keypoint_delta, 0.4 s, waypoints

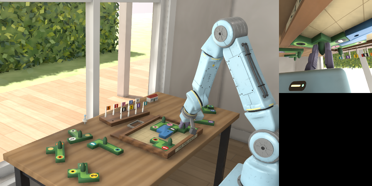R 226 583 1312, -20 87 46, -92 0 -40, 19. Base. Camera 1407, 2 31 95, 100 -5 0

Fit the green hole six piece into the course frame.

R500494498507500503493500497 B500500500
